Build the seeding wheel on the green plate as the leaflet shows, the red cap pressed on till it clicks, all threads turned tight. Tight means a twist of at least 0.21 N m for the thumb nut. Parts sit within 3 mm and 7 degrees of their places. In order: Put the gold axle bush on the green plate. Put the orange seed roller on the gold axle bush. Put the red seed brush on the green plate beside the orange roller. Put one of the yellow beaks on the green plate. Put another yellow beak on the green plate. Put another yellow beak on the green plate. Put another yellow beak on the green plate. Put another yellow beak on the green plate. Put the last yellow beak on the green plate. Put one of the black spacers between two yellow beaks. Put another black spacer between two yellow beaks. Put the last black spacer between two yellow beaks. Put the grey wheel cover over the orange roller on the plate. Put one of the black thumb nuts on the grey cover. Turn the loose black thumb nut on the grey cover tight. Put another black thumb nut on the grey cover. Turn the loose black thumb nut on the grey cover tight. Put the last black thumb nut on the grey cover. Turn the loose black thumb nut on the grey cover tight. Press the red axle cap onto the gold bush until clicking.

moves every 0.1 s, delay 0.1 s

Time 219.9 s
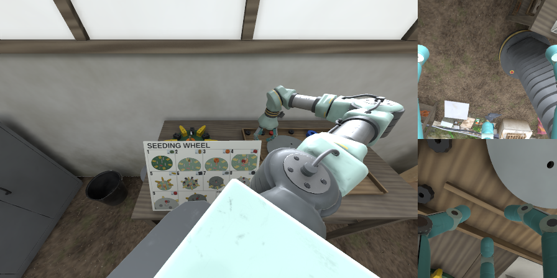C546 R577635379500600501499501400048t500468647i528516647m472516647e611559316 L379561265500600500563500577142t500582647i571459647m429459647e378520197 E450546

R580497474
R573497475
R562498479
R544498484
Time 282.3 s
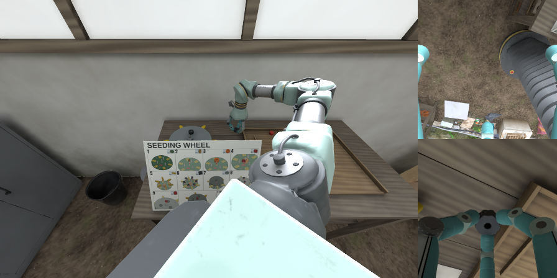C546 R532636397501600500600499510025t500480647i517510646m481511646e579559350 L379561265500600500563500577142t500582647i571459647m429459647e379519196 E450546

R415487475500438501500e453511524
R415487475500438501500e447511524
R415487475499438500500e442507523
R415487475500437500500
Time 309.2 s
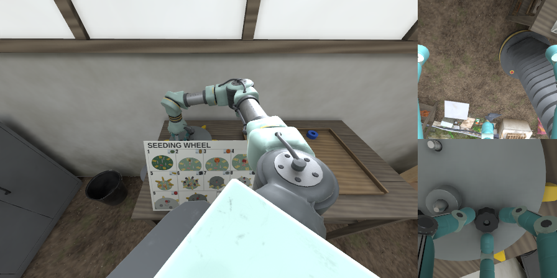C546 R460640376500600500427500432034t500474647i522512647m478512647e528562362 L379561265500600500563500577142t500582647i571459647m429459647e379519196 E450546

R500498499500419500500
R500498499500419500500
R500498499500419500500
R500499499500419500500
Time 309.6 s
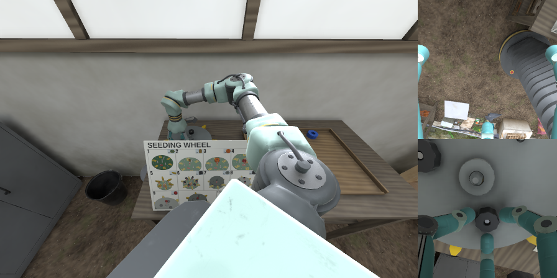C546 R460639376500600500506500400034t500474647i522512647m478512647e527559363 L379561265500600500563500577142t500582647i571459647m429459647e379519196 E450546

R501498498500419500500
R501498498500418500500
R501498499500418500500
R501498499500418500500
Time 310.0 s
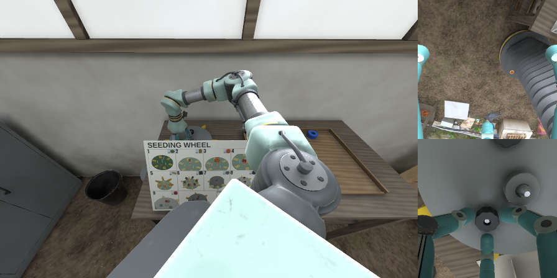C546 R460639376500600500581500442034t500474647i522512647m478512647e526557363 L379561265500600500563500577142t500582647i571459647m429459647e379519196 E450546

R500499499500419500500
R500498499500419500500e492492500
R500499499500419500500
R500498499500419500500
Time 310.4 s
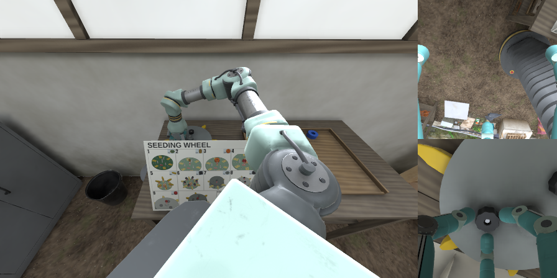C546 R460640376500600500596500527034t500474647i522512647m478512647e525554363 L379561265500600500563500577142t500582647i571459647m429459647e379519196 E450546

R501499498499419500500
R501498498500419500500
R501499498500419500500
R501499499500419500500
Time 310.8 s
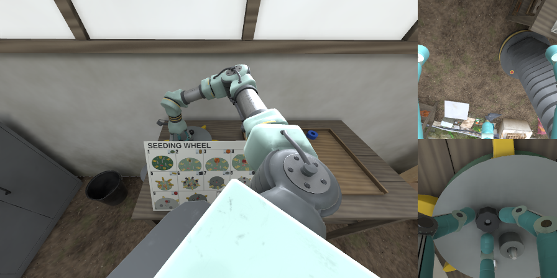C546 R460640376500600500541500591034t500474647i522512647m478512647e524553362 L379561265500600500563500577142t500582647i571459647m429459647e379519196 E450546

R500500499500418500500t500504500i496498500m504498500
R500501499500418500500t500505500m505498500
R500501499500427500500t500505500i496498500m505498500
R501501499500468500500t500505500i500499500m501500500
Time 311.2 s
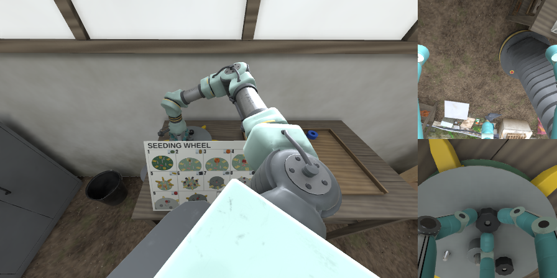C546 R460641376500600500456500590028t500478647i519511647m481511647e523551362 L379561265500600500563500577142t500582647i571459647m429459647e379519196 E450546

R501500499500516500500t500502499i497498499m504498498
R501499499500554500500t500506497i491494496m510495495e495504500
R500499499500573500500t500508496i487493494m513492494
R500499499500579500500
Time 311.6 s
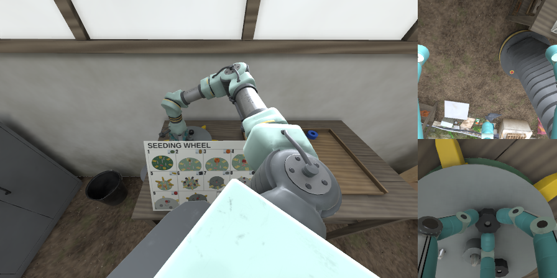C546 R460641376500600500487500599025t500480646i519510646m483511646e523552362 L379561265500600500563500577142t500582647i571459647m429459647e379519196 E450546

R500499498500581500500m511493495
R501499498500581500500t500510496i486494494m512492494
R501499498500582500500t500511495i485493493m514491493
R501499499500582500500t500512495i483492492m515490492
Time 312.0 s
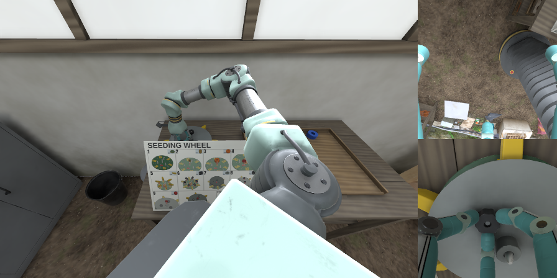C546 R460641376500600500568500573025t500480646i518510646m483511646e524554362 L379561265500600500563500577142t500582647i571459647m429459647e379519196 E450546

R501499499500582500500
R501499499500582500500
R501499498500582500500m515490492e499505500
R501499498500582500500
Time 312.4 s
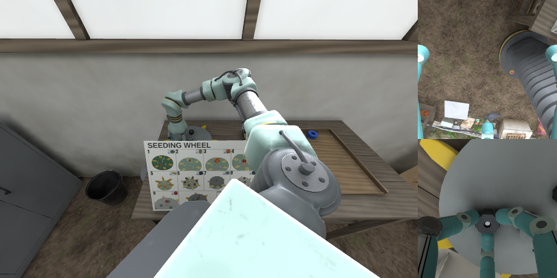C546 R460641376500600499600500493024t500480646i518510646m483510646e525556363 L379561265500600500563500577142t500582647i571459647m429459647e379519196 E450546

R501499498500582499500
R501499498500582499500
R501499498500582500500
R501499498500582500500
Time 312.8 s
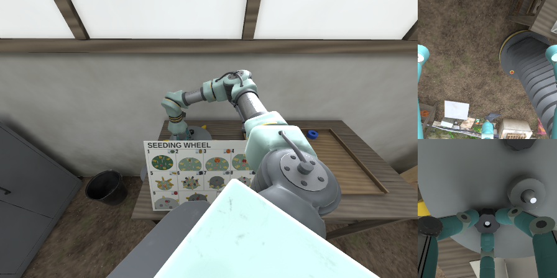C546 R460641376500600499557500418024t500480646i518509646m483510646e526558363 L379561265500600500563500577142t500582647i571459647m429459647e379519196 E450546

R501499498500581500500
R500499498500581500500
R500499498500578500500
R500499498500557500500
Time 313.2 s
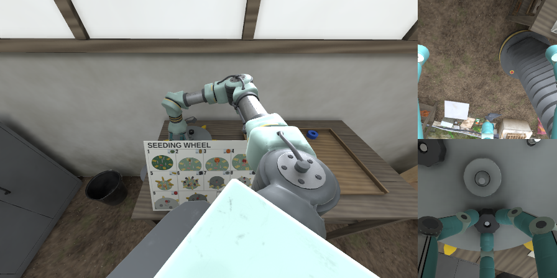C546 R460641376499600500473500404024t500480646i518509646m482510646e527561362 L379561265500600500563500577142t500582647i571459647m429459647e379519196 E450546

R501499498500533500500i483494492m515490492
hold
hold
hold
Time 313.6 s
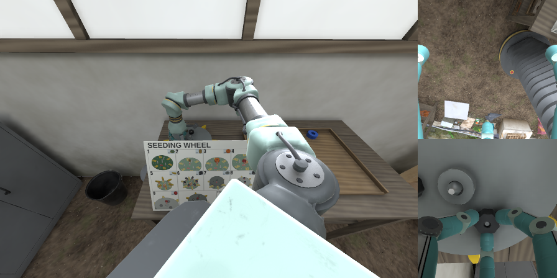C546 R460641376499600500447500415024t500480646i517510646m482510646e528562362 L379561265500600500563500577142t500582647i571459647m429459647e379519196 E450546

hold
R501499498500507500500
R501499498500513500500
R501499498500518500500
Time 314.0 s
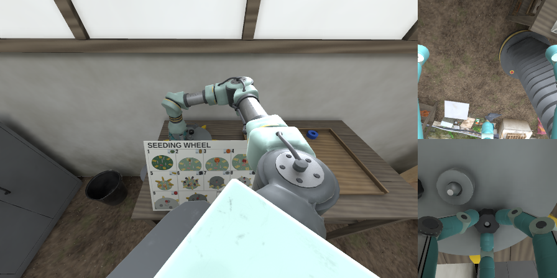C546 R460641376499600500442500418024t500480646i517510646m482510646e528562362 L379561265500600500563500577142t500582647i571459647m429459647e379519196 E450546

R501499498500520500500
R501499498500521500500
R501499498500521500500
R501499498500521500500t500513494m513488492
